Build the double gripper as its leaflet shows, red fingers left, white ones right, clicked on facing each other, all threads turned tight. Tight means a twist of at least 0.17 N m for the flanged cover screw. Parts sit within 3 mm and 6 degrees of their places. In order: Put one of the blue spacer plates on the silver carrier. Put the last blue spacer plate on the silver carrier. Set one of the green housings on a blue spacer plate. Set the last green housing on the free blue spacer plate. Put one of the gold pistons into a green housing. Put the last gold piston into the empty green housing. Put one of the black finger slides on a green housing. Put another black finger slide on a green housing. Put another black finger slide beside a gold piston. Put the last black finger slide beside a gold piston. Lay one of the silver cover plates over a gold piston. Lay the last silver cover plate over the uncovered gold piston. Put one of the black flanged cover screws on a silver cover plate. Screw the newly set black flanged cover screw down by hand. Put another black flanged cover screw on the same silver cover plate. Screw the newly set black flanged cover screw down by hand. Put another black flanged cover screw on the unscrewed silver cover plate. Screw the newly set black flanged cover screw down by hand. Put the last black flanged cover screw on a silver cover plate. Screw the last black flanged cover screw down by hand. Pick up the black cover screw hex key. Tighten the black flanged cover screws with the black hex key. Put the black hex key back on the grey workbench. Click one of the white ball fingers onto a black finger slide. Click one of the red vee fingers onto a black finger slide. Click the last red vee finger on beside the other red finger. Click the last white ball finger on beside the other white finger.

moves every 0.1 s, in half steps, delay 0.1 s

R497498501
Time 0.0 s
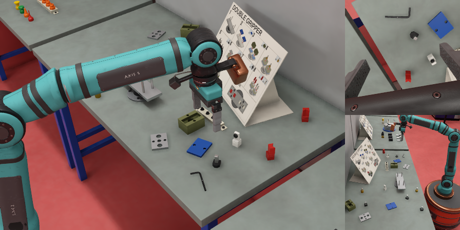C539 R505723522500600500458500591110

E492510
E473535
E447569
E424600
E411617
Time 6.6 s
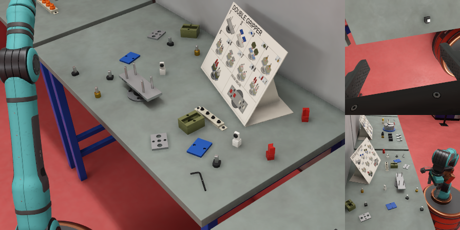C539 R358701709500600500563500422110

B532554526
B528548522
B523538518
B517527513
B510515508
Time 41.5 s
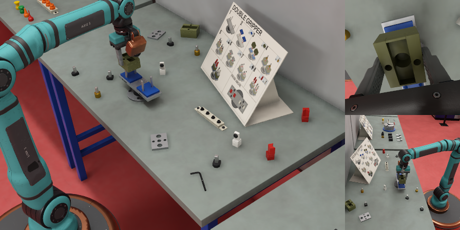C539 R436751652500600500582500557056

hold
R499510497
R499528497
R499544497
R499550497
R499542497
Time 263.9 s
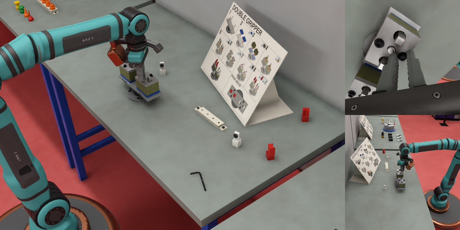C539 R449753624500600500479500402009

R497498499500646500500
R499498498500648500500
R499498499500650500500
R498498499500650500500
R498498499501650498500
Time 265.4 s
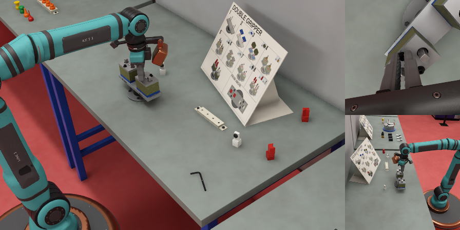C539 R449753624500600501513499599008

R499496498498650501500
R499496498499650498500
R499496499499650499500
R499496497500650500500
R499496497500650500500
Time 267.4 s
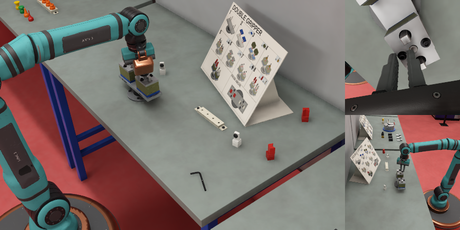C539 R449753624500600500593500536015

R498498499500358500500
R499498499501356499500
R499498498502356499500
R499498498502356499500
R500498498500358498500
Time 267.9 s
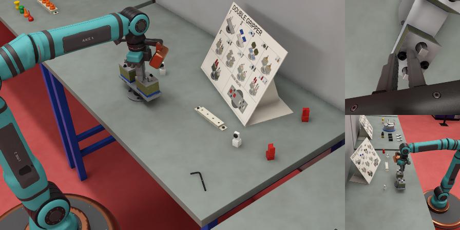C539 R449753624500600500520500598015

R498498498500358498500
R498498500500360500500
R498498499500394500500
R498498499500436500500
R499498499
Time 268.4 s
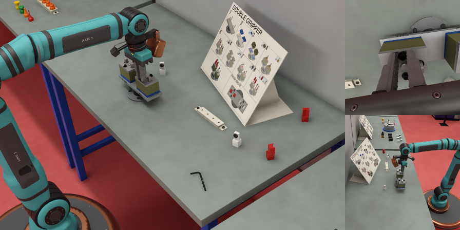C539 R449753624500600500431500572015

hold
hold
hold
R499498498500500500485
hold
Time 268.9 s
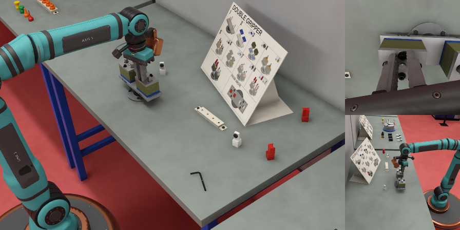C539 R449753624500600500423500564015

hold
hold
R499498498500518500500
R499498498500558500500
R499498498500600500500
R499498499500628500500
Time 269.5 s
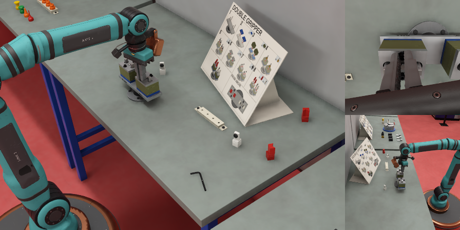C539 R449753624500600500429500571008

R498498499500638500500
R498498499500642500500
R499498498500642500500
R500498498500642500500
R500498498500642500500
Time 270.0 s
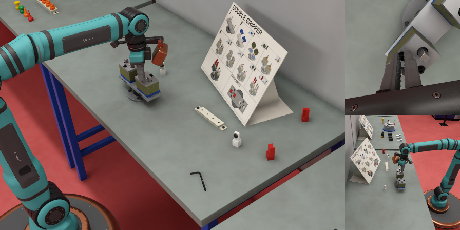C539 R449753624500600500514500599008

R499498498500642500500
R499498498500644500500
R499498499500644500500
R498498499499642502500
R499498497499642502500
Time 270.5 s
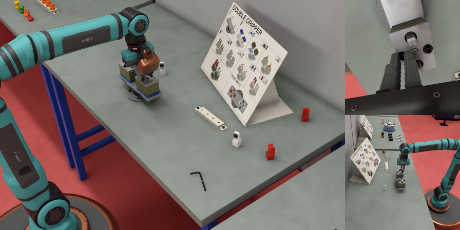C539 R449753624500600501591500542008

R499498498500642502500
R498498498500642500500
R500498498500626500500
R499498498500586500500
hold
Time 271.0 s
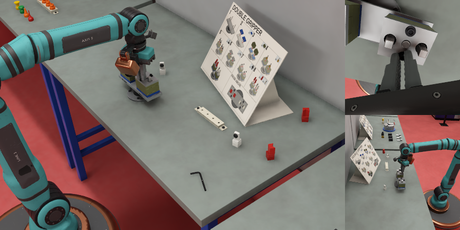C539 R449753624500600500585500448008

hold
hold
hold
R499498499500500500510
R499498499500500500507
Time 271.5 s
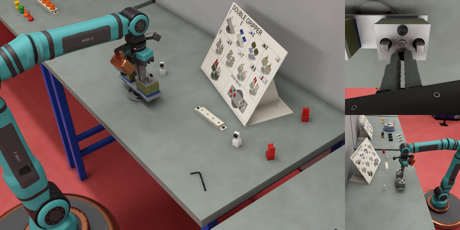C539 R449753624500600500574500433008

R499496499
R499482499
R500462497
R512452484500496500500
R531452463500492500507
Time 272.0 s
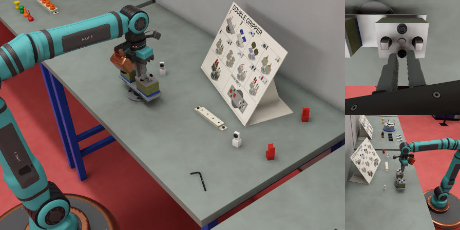C539 R449750624500600500574500433015

R558466436500482500500
R581482413500474500500
R596494396500468500500
R603500387499466498500
R605502385499464498500
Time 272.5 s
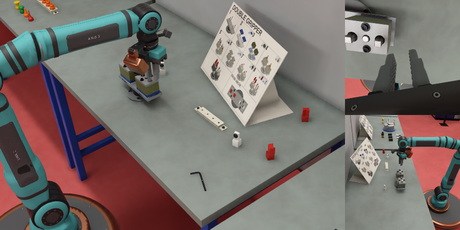C539 R463745610499600501583501444022

R604504384499464498500
R603512386499464498500
R597524391497466499500
R578536413497474499500
R552544439497482499500
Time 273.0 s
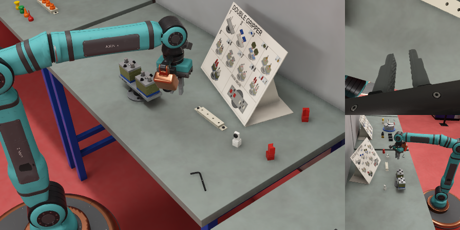C539 R484748587499600501594501466022

R525536468
hold
R503508497499498498500
R500500500
hold
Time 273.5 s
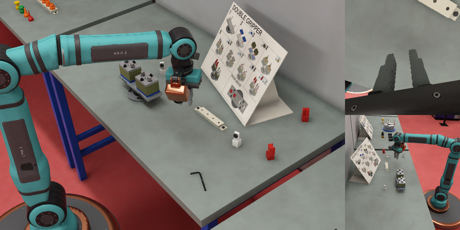C539 R489754582500600500596501472022

hold
B498502500
B492508500
B482519500
B471530499
B462539499
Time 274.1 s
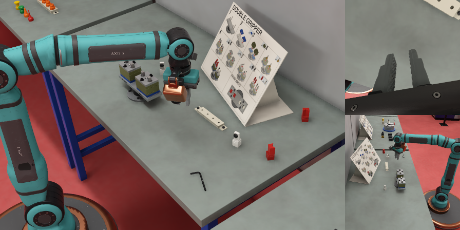C539 R485754582499600500596501472022

B458544499
B457545499
B459542499
B464536499
B473528499
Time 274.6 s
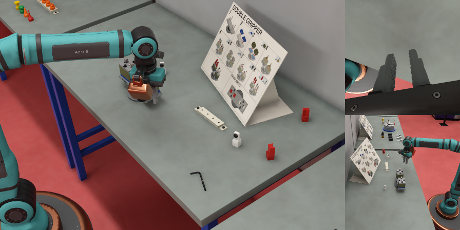C539 R456754588500600500596500472022

B484517499
hold
R501500498500500500500
hold
R495496497
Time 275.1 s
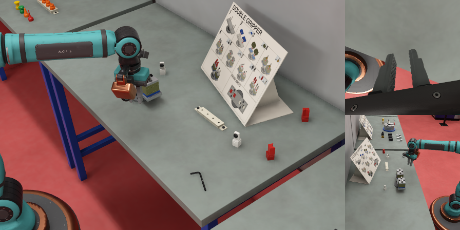C539 R446754590500600500596500471022

hold
hold
hold
R514498477500498500500
R532498453500496500500
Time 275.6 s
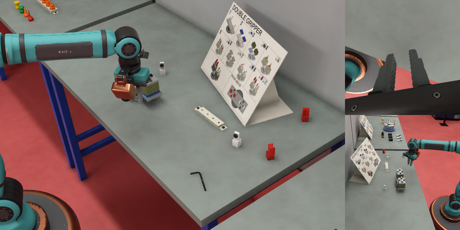C539 R446754589500600500596500472022

R559502418500488500500
R577506392500482500500
R589510376499476498500
R594512368500476498500
R595516366498474498500
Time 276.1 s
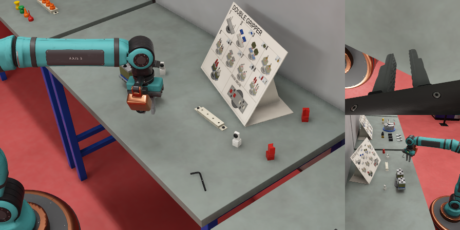C539 R459755572500600501598500481022

R597518366498474498500
R597522368498474498500
R596524368498474498500
R594526368498474498500
R593530370498474500500
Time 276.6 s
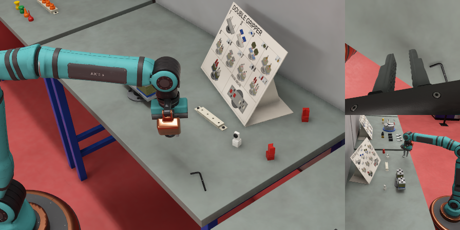C539 R479759545500600501600500499022

R592538371500474500500
R586548380500476500500
R568554405498482498500
R544552437
R521536469498494498500
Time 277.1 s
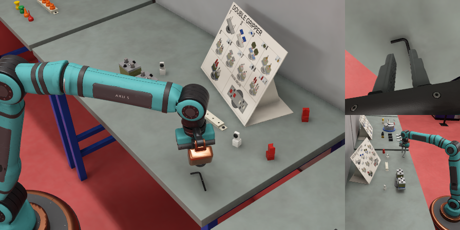C539 R496769522499600501599500515022

hold
R501504496
hold
hold
hold
R503496484
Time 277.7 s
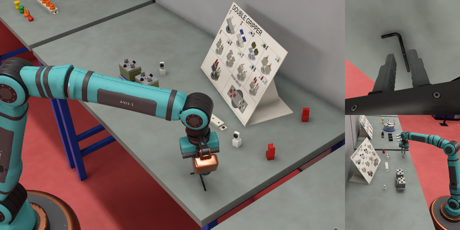C539 R498772519500600500599500517022

R506496467
R508496455
R506496454500498500500
R504496468
hold
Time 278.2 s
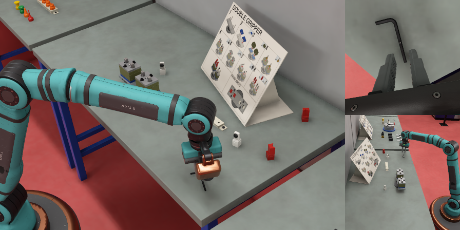C539 R499772512500600500598500518022

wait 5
R496496501
hold
hold
R494496519
R492498535
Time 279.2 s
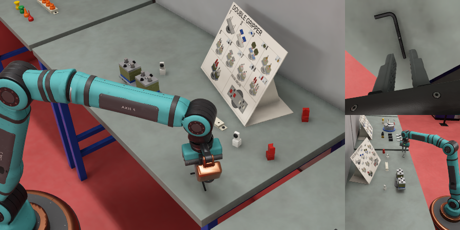C539 R500772511500600500598500518022

R487496548
R487496546
R490498533
hold
hold
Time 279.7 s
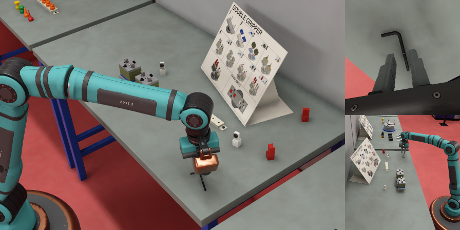C539 R498772519500600500598500518022

hold
hold
R496514499
R498530500
R498540500
R498538500
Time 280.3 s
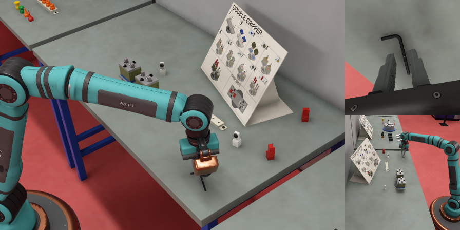C539 R498775519500600500598500518022

R498528500
R498520500
R498512502
hold
hold
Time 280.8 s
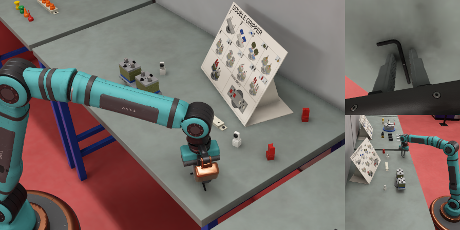C539 R498781519500600500598500518022

R498496500500502500478
hold
hold
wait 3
R496488501
R496480501
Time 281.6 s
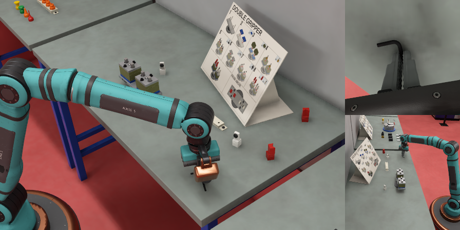C539 R498781519500600500599500517005

R496470501
R498462500498498498500
R500438502501498492500
R501410504505494485500
R498376520515486474500
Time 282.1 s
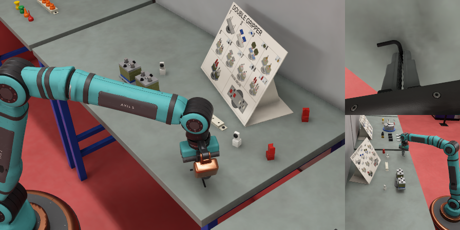C539 R498776519501600500598499518005

R492356541527474466500
R482360580538462463500
R471378612544452461500
R461414641551446461500
R453444655554442462500
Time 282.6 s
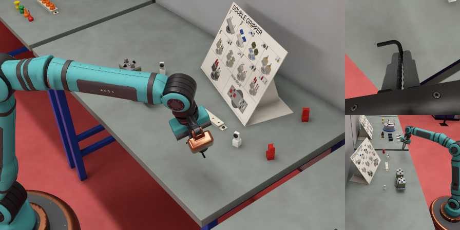C539 R496751529519596519591475533005

R451466658556444461500
R450478654557446459500
R452484648558452457500
R451484645557456454500
R451486648557462453500
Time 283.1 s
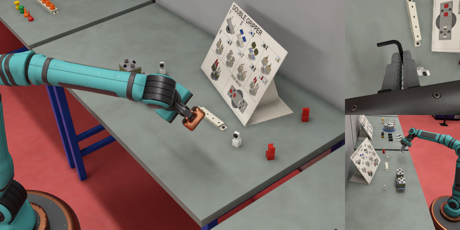C539 R488743560527575561563438547005

R450484649556468450500
R447484656556472448500
R443482660556476448500
R441484663552482450500
R439486663548484454500
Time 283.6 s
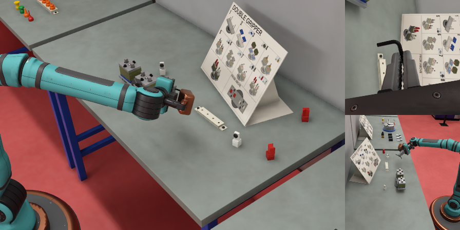C539 R478740590529536589527408528005

R439490662543488461500
R441498656536488468500
R451512629524488481500
R461520596514490492500
R475520555506492500500
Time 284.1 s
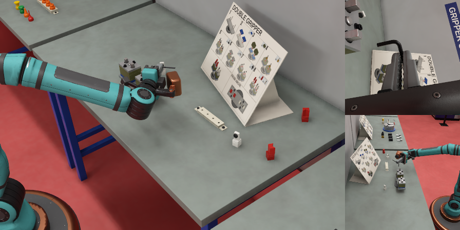C539 R467739621525502597500400503005

R486512528
hold
hold
hold
hold
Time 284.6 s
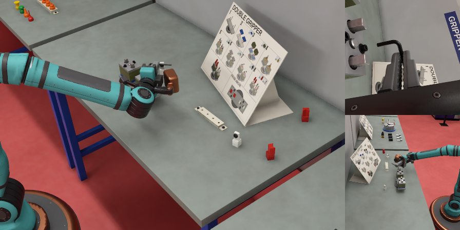C539 R464741628522500598500400500005

R496510499
R496520501498500499500
R496522499
R498518501
R497512501
R498510502
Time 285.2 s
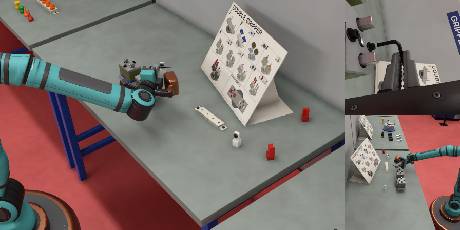C539 R464744628522501598500400501005

R498508500
R498508500
hold
hold
hold
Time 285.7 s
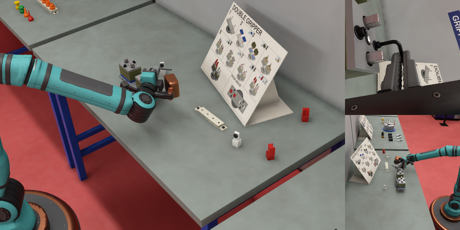C539 R464746628522500598500400500005

R499502502501500508510
R500504500502500515500
hold
hold
R498496500500500502500
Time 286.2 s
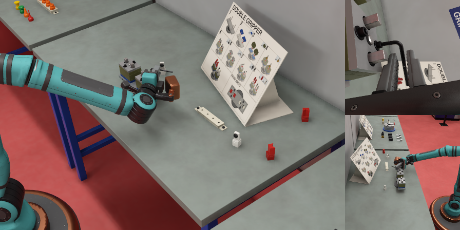C539 R465747628522500598506400499015

R498496500
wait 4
R496498489501500506500
R496496480502500510500
R495486478502500510500
R497474484501498504500
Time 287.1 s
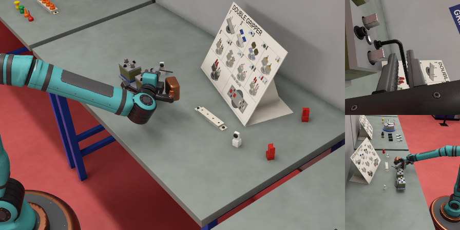C539 R465747627522500598510400498015

R495460495491494486500
R494454499480488464503
R492452501467478436500
R491456501463470418500
R492462502454462410500
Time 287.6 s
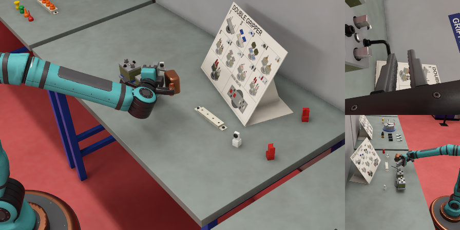C539 R464741625517506598496400506018

R491466502452458409500
R489470502453454409500
R490472503452450410500
R490476502455446413500
R493476503455442414500
